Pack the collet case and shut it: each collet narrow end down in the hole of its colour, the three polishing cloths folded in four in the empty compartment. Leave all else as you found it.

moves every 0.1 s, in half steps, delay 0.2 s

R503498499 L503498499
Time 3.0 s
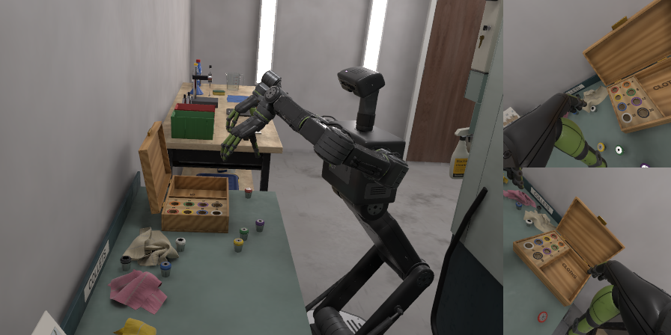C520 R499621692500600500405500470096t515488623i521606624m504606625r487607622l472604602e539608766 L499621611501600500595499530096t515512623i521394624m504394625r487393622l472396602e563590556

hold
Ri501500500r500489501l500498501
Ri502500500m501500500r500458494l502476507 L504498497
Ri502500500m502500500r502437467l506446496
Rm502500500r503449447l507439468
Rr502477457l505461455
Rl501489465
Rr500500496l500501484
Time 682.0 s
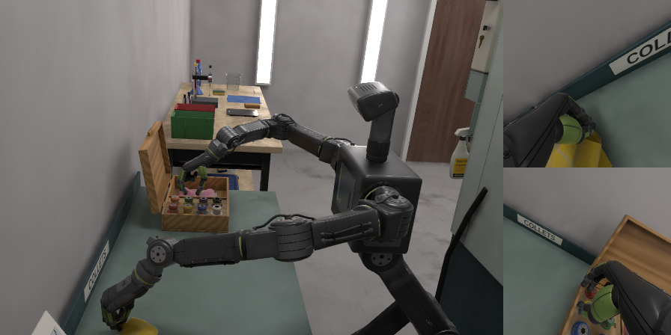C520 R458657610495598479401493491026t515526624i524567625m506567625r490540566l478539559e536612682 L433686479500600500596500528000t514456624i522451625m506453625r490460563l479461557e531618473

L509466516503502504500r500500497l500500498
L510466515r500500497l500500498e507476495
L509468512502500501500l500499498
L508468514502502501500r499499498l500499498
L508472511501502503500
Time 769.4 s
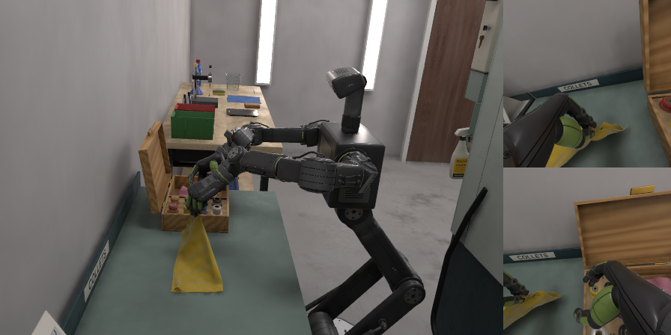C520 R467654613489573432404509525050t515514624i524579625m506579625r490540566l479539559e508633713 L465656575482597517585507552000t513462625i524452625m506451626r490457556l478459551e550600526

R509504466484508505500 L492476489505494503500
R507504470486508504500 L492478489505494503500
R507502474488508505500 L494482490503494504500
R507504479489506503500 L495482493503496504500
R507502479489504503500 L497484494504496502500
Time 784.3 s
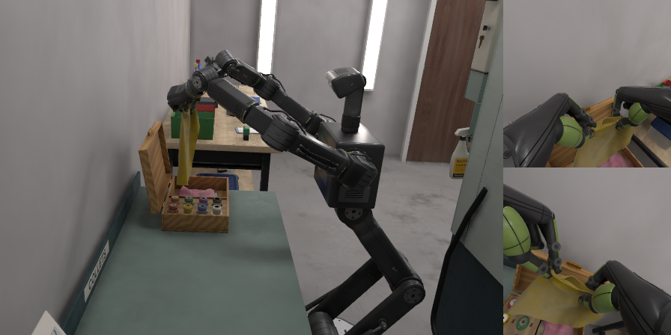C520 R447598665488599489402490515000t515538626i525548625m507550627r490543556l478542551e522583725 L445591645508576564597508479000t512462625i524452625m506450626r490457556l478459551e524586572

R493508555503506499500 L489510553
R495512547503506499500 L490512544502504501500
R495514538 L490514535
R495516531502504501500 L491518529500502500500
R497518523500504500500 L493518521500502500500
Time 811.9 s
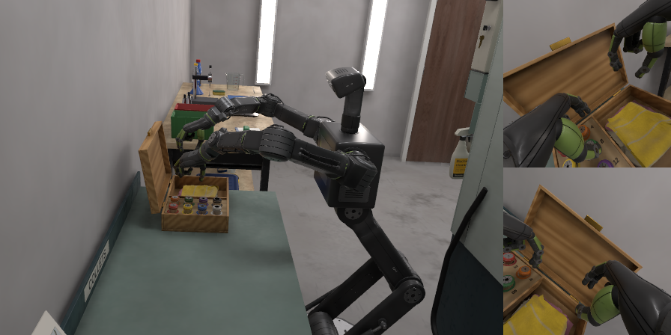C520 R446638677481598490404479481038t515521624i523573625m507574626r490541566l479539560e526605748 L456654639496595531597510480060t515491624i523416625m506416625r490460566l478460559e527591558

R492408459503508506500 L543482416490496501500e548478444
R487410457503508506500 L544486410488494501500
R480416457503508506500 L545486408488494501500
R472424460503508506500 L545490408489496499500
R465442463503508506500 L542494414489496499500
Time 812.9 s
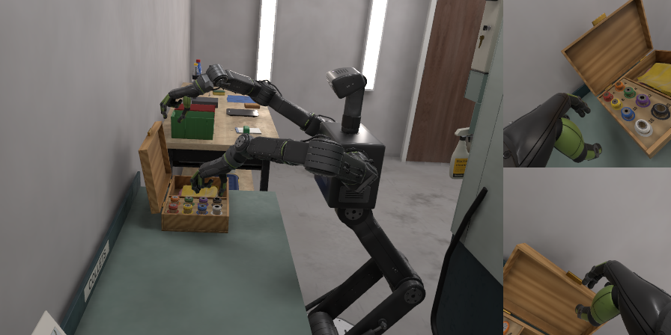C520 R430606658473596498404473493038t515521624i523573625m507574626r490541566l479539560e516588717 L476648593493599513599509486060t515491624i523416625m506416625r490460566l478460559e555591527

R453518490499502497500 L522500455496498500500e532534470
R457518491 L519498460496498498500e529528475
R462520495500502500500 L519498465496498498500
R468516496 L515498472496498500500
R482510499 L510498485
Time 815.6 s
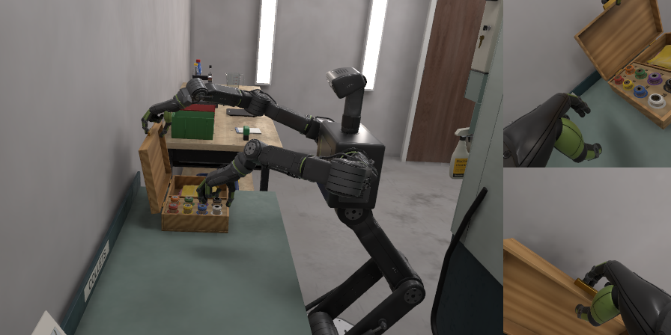C520 R418620655476597499403476495038t515521624i523574626m507574626r490541566l479539560e511596706 L482649578494599508599507488060t515491624i523416625m506416625r490460566l478460559e566599519

R529486505500502487500
R530486503500502487500m500499499
R530488503500502487500i501499500
R529492505501502489500m499499499
R527492505500502491500
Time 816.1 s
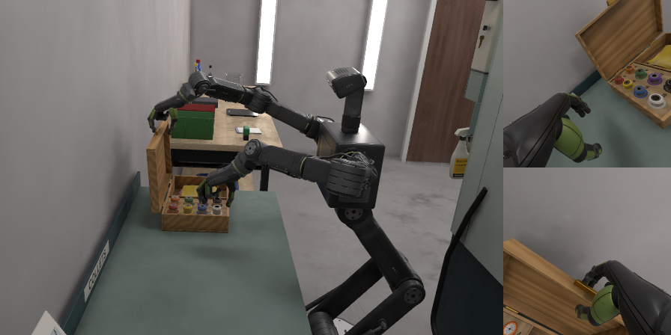C520 R426617655489599500401489496038t515521624i524574626m507574625r490541566l479539560e512592705 L482649578494599508599507488060t515491624i523416625m506416625r490460566l478460559e566599519

R520492504500502491500m500499500
R517494502501502494500i499500500
R511498501499502497500
R505498503m500499500
hold
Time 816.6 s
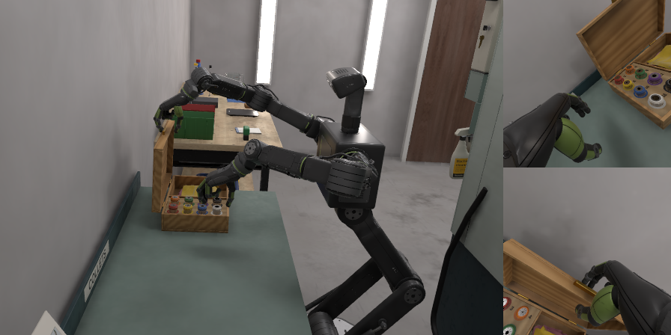C520 R431616655495600500400495498038t515521624i524573626m506574625r490541566l479539560e513591705 L482649578494599508599507488060t515491624i523416625m506416625r490460566l478460559e566599519

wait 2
R507498504t500506500i500494500
R511498506t500505500i500495500
R513498505501502503500t501509498i500496499m500496499r500500499l500500499
R516498504501502507500t501517495i499493497m500491497r500500497l500500498
R520498504500502509500t503526490i499488496m500487495l501500497
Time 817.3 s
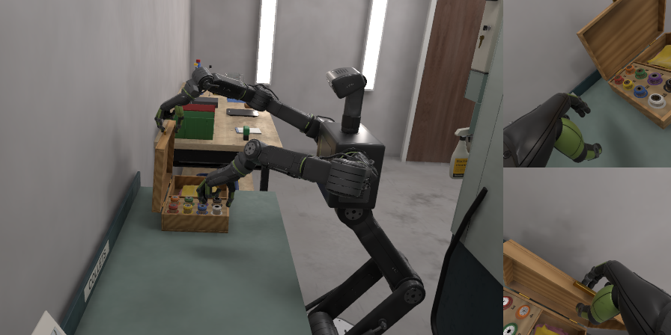C520 R431616655495600500400495499032t515524624i524570626m506573625r490541566l479539560e513591707 L482649578494599508599507488060t515491624i523416625m506416625r490460566l478460559e566599519

R522498505500502509500t502522491i499489497m499489496r500500497
R523500503500502509500t502516494i499489498m499490498r500500497l501501497
R523500503500502509500i499490498m499490498
R525500504500502509500t501513495i499489497m500489497r499500497l500500498
R529504505500504509500t502516493i499488496m500488496r499500497l500500498
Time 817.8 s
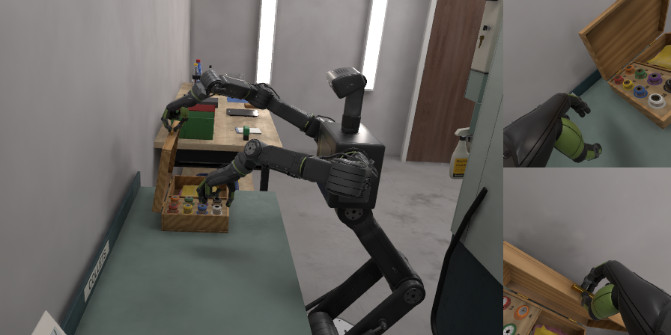C520 R436616656486599500401486501003t517544619i523561623m506562622r491540562l480539555e515590715 L482649578494599508599507488060t515491624i523416625m506416625r490460566l478460559e566599519

R534506505501504512500t502518492l500500498
R538508505501502512500t502517493i498489497r500501497l500501498
R538510505500502513500t502515494i498490497m500490496
R537512504500502513500t501512496i498491498m500491497l500501499
R534512505501502510500t501508497i499493498m500493497r500501499l500501499e510494519
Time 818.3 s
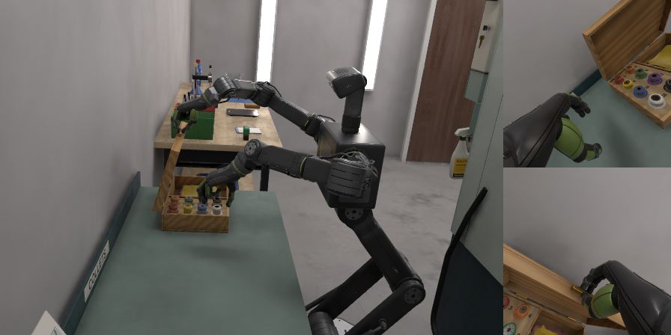C520 R445617656475597501403475503002t516543620i523559624m506561624r490541558l479540552e518589724 L482649578494599508599507488060t515491624i523416625m506416625r490460566l478460559e566599519

R529512505501504507500t501506498i500495498m499495498 L501498503
R525512504501504507500t500502499i500498499m499497499r500501499l500501499
R522512505501502507500t500500501i500499499m499498499r500501499
R518510505502502505500t500499501
R514508503501502503500t501502500i500499500
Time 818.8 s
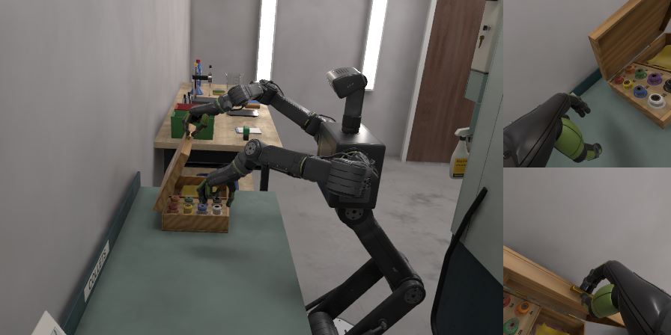C520 R452619656466594501406466505004t516541621i523559624m506561624r490542556l478542551e520588728 L482649578494599508599507488060t515491624i523416625m506416625r490460566l478460559e566598519

Rm500499500
R505500503t501505498m500498500
Ri500499500
Rt501504499
Rt501503499m500499500
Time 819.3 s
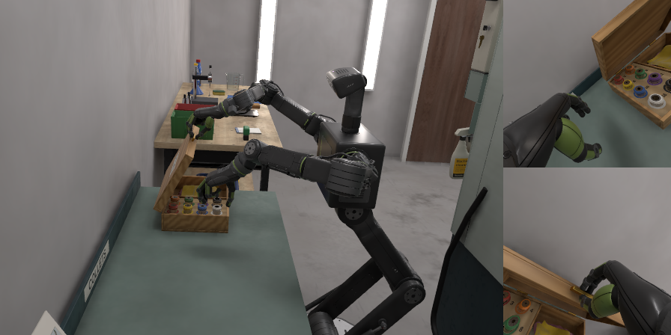C520 R455621656464593502407464505006t516539622i523559625m506560624r490542556l478542551e520588728 L482649578494599508599507488060t515491624i523416625m506416625r490460566l478460559e566598519

Rr500500501l500500501
R499498502t501501500l501499501
Rt501500500i500501500r500500502l501499502
R501500503l501499502
R501500503t499500500m500500501r500499502l500499502
Rr500499502l500499502
Ri500499500m500499500
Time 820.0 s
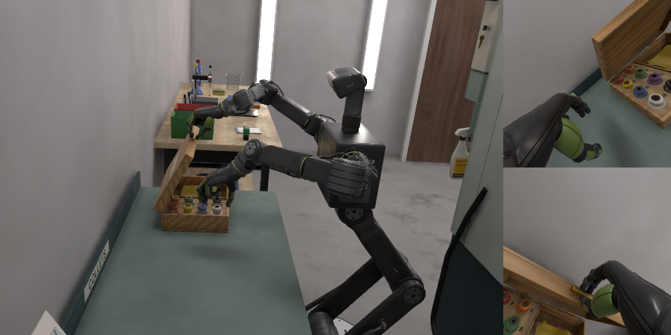C520 R454621657464593502407464505007t516537623i523559625m506560624r490542558l479541553e520588728 L482649578494599508599507488060t515491624i523416625m506416625r490460566l478460559e566598519

Rt501500500i498508500m501506499r500501499l501501499
Ri498512502l501501499
Ri497514503m501513504
Ri498514502m501513504
Rt500501500i499514501m501513503
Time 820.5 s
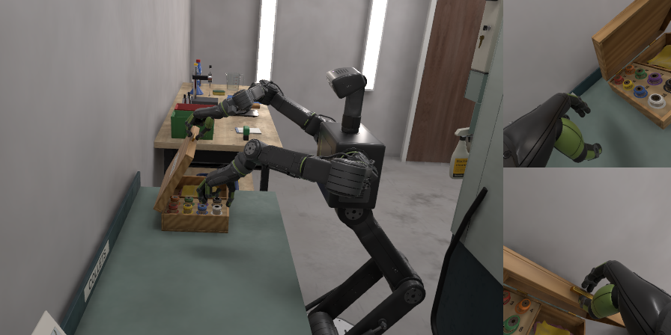C520 R454621657464593502407464505018t516537623i521571627m507568625r490542558l479541553e520588728 L482649578494599508599507488060t515491624i523416625m506416625r490460566l478460559e566598519

Ri500514500m501514502
Ri501514499m501514501
Ri501514498m501514500
Ri500514497m501513499
Ri500514497m501513499
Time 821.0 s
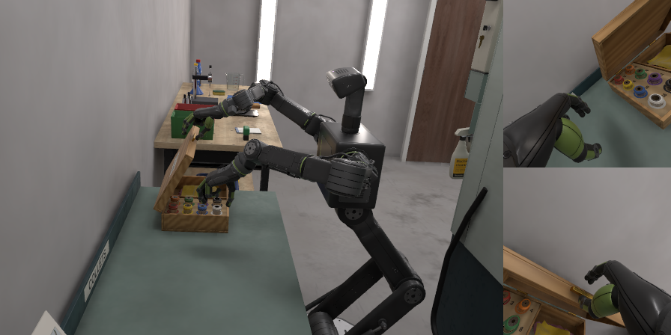C520 R454621657464593502407464505040t516537624i521593627m508590629r490542558l479541553e520588728 L482649578494599508599507488060t515491624i523416625m506416625r490460566l478460559e566598519

Ri500511497m501512498
Ri500508497m501511497
Ri500507498m501509497
R505500503m501509496
R512502504501500503500m501508497
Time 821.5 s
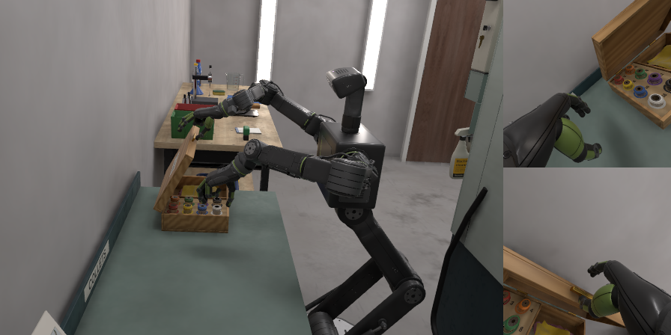C520 R454621657464593502407464505058t516537624i522610622m509609626r490542558l479541553e520588728 L482649578494599508599507488060t515491624i523416625m506416625r490460566l478460559e566598519

R517504502i500502499
R521508502i500502499
R525512504499502502500
R527514505501502503500
R529516505
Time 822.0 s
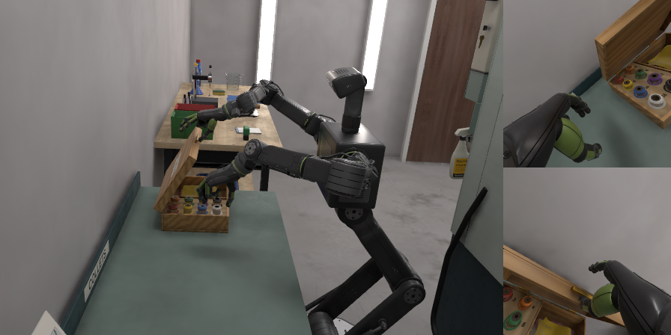C520 R459623657462593502408462506064t516537623i522614621m510617623r490542558l479541553e520589730 L482649578494599508599507488060t515491624i523416625m506416625r490460566l478460559e566598519

R530516503502502501500
R529518505
R529520505501502503500
R529522505501502503500
R528522504502502501500
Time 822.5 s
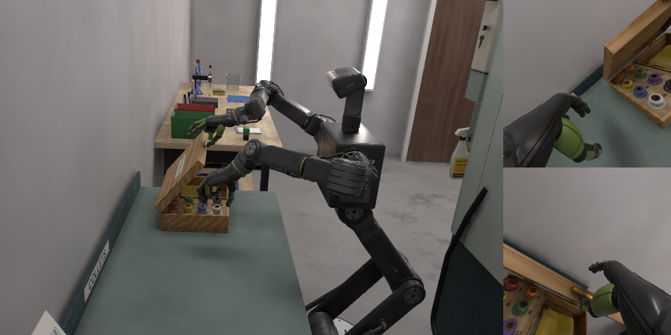C520 R466628657461592504408460507064t516537624i522614621m510617623r490542558l479541553e521589731 L482649578494599508599507488060t515491624i523416625m506416625r490460566l478460559e566598519

R526520503502502501500
R526520503501502503500
R525522504501502503500
R521520502502502501500
R519518503502502501500
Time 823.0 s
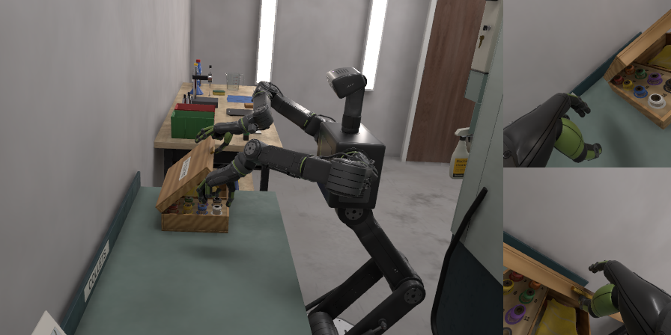C520 R473634658459591506409458508064t516536624i522614621m510617623r490542558l479541553e520591730 L482649578494599508599507488060t515491624i523416625m506416625r490460566l478460559e566598519

R517516502
R514514503500502500500
R512512502
R508508502
R505502503501500503500
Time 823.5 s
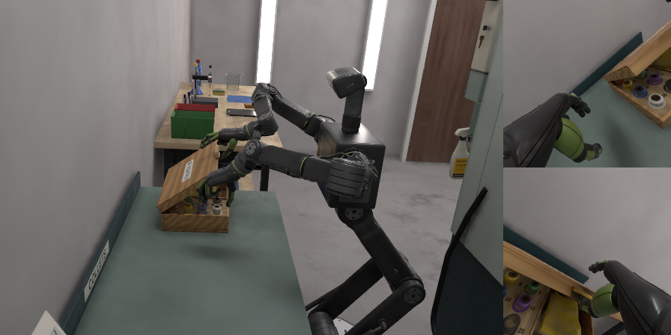C520 R477639658459591507410458509065t516536624i522614621m510617623r490542558l479541553e518592729 L482649578494599508599507488060t515491624i523416625m506416625r490460566l478460559e566598519

hold
R502498501500500500500
hold
R504500502
R507506504
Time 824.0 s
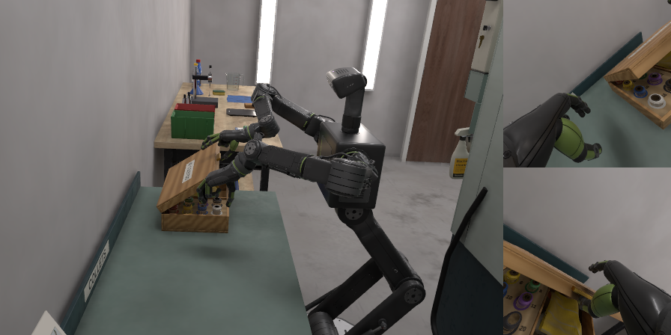C520 R477640658458590508410457509065t516536624i522614621m510617623r490542558l479541553e518592728 L482649578494599508599507488060t515491624i523416625m506416625r490460566l478460559e566598519

R512512504500502500500
R514514503502502501500
R515518501501502503500
R517522502501502503500
R517526502e494502485
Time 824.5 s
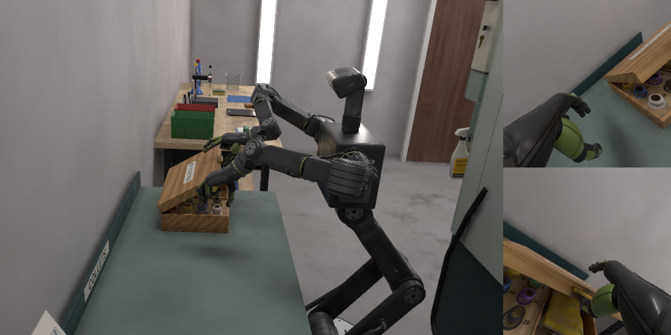C520 R480643658457590508410457510065t516536624i522614621m510617623r490542558l479541553e517594727 L482649578494599508599507488060t515491624i523416625m506416625r490460566l478460559e566598519

R517528502502502501500e497488480
R517528502501502503500e500482475
R517528502501502503500e499482472
R516528504501502503500e496490473
R514528503502502501500e495496472
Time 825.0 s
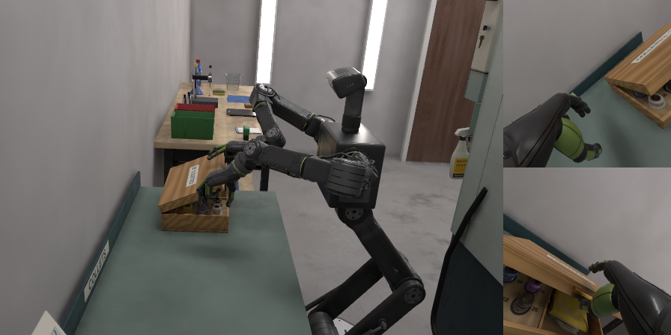C520 R485652658456589510411455510065t516536624i522614621m510617623r490542558l479541553e516591721 L482649578494599508599507488060t515491624i523416625m506416625r490460566l478460559e566598519

R512530502502502501500e496494470
R512528504502502501500e497498469
R510526503502502501500e493506476
R508526502
R508526502
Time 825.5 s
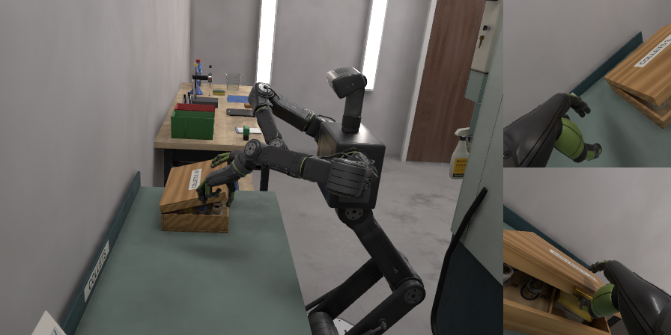C520 R488660658455588512412453511065t516535624i522614621m510617623r490542558l479541553e514591714 L482649578494599508599507488060t515491624i523416625m506416625r490460566l478460559e566598519

R507524504502502501500
R505520503
R504516502t500502499e498502483
R504512502e500496484
R504504502499500502500
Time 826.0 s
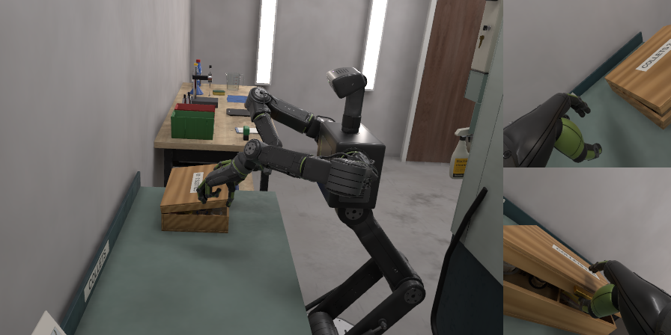C520 R489667658454588514413453512066t516535624i522614621m510617623r490542558l479541553e512594710 L482649578494599508599507488060t515491624i523416625m506416625r490460566l478460559e566598519

hold
hold
hold
R502502501
R502506501
R501510503
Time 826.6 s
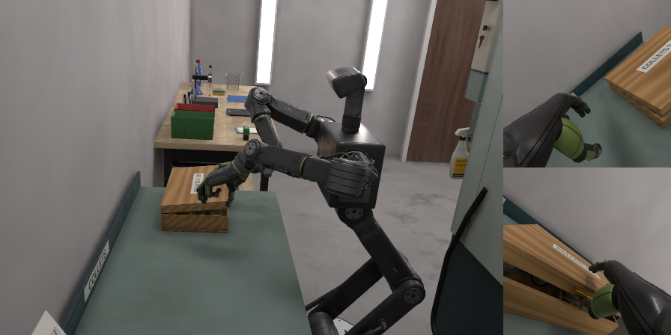C520 R489668658454588513413452512066t516535624i522614621m510617623r490542558l479541553e512594708 L482649578494599508599507488060t515491624i523416625m506416625r490460566l478460559e566598519

R503512504
R504514502502502501500
R502512501
R502510501
R501508503
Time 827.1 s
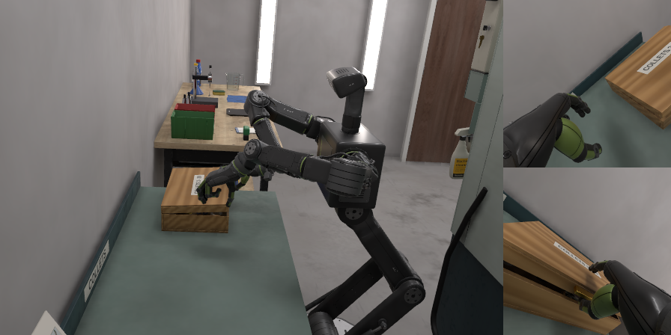C520 R490672658454587514413452512066t516534624i522614621m510617623r490542558l479541553e511597706 L482649578494599508599507488060t515491624i523416625m506416625r490460566l478460559e566598519

R501508503
R501508503
R501508503
R502508501
R502506501
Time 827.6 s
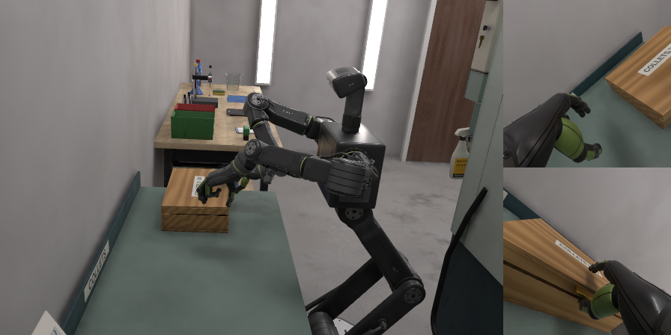C520 R490675658454587514413452512067t516534624i522614621m510617623r490542558l479541553e510599705 L482649578494599508599507488060t515491624i523416625m506416625r490460566l478460559e566598519

R501504503
R501504503
hold
R504502502
R504500502
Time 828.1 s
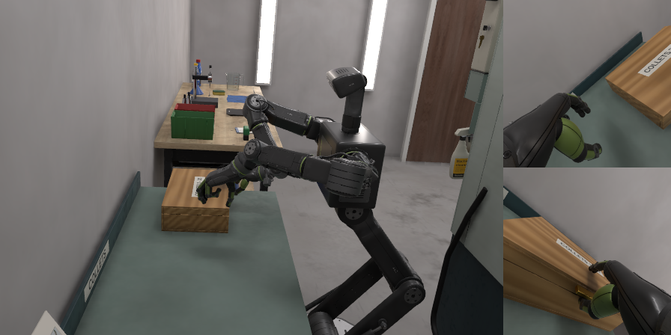C520 R489676658454587514413452512065t516536623i522614621m510617623r490542558l479541553e509600705 L482649578494599508599507488060t515491624i523416625m506416625r490460566l478460559e566598519

hold
Rm498500500
Rt499478502i501484504m497474502r500498508l500498506
R510494503t499455501i501488505m497486502
R519490503501500498500t499456500i501495502m498495501l500499505
R528486504499500493500t500471497i501499501
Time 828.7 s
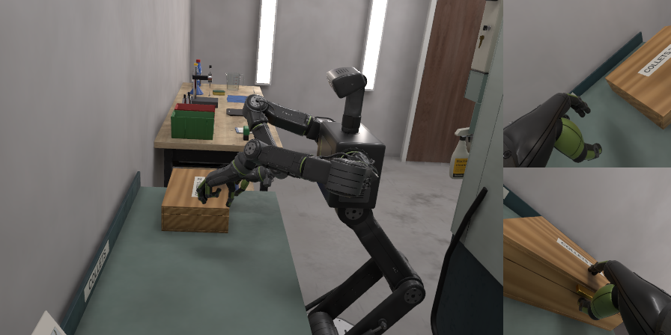C520 R490676658453587514413452512072t515517626i523604624m507603625r491540564l479539558e509600704 L482649578494599508599507488060t515491624i523416625m506416625r490460566l478460559e566598519

R529476505498500492500i501501500
R527464508496500486500t500496499m500501500e517458523
R523454512495500484500i500501500e529436531
R518442512494498481500e536434551
R516436513494496481500
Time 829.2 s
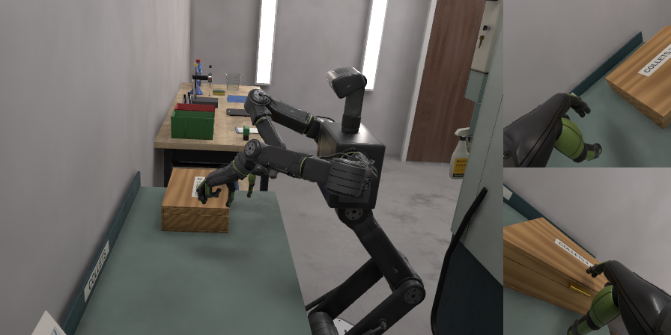C520 R496670659461591513410459513096t515488623i524606624m506606625r491540566l479539559e511595707 L482649578494599508599507488060t515491624i523416625m506416625r490460566l478460559e566598519

R511434517494496481500
R508434518493496483500
R505436516493496483500
R504442514494496485500
R503452511497498489500e524498545
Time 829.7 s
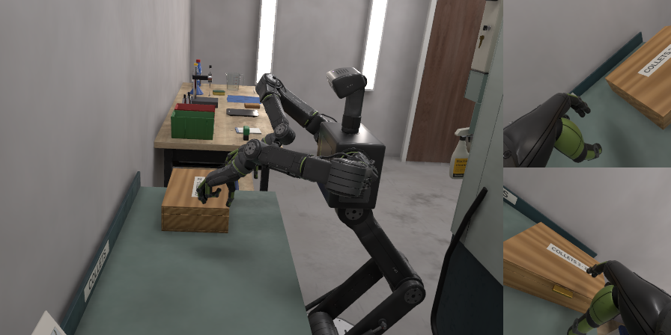C520 R500651663478597506403478511096t515488623i524606624m506606625r491540566l479539559e525581728 L482649578494599508599507488060t515491624i523416625m506416625r490460566l478460559e566598519

R502462508498498492500
R501474507498498492500
R502482505498500495500
R501490503
hold
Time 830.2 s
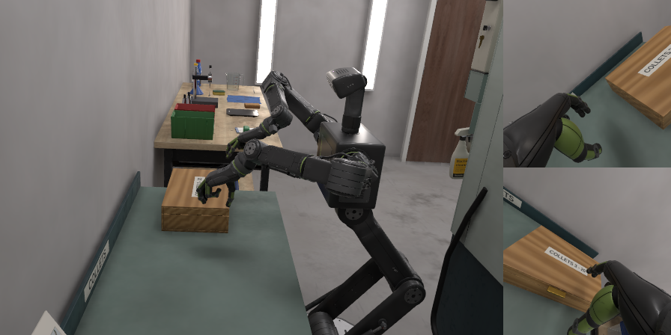C520 R500642665487599503401486510096t515488623i524606624m506606625r491540566l479539559e530580736 L482649578494599508599507488060t515491624i523416625m506416625r490460566l478460559e566599519

hold
hold
hold
hold
hold
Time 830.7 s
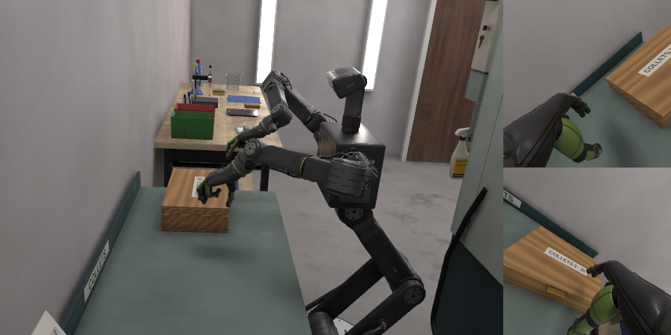C520 R500642665486599503402486510096t515488623i524606624m506606625r491540566l479539559e530580736 L482649578494599508599507488060t515491624i523416625m506416625r490460566l478460559e566599519

R504498502
hold
hold
hold
hold
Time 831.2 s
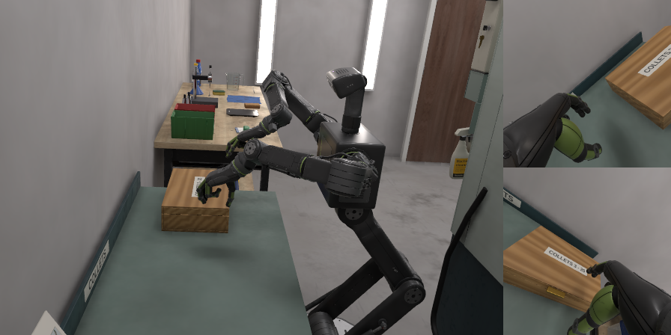C520 R500642665486599503402486510096t515488623i524606624m506606625r491540566l479539559e530580736 L482649578494599508599507488060t515491624i523416625m506416625r490460566l478460559e566599519

done
